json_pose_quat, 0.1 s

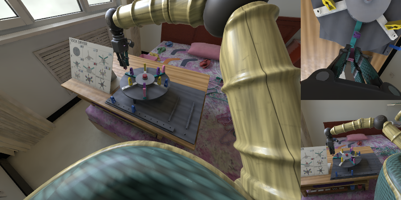R 629 424 174, 0 0 -100, -99 11 0, 13. Camera 122 29 524, 60 25 -76, 38 -93 0
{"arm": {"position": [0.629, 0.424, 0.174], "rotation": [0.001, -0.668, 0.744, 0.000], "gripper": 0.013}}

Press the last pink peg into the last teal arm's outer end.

{"arm": {"position": [0.628, 0.423, 0.175], "rotation": [0.000, -0.669, 0.743, 0.000], "gripper": 0.000}}
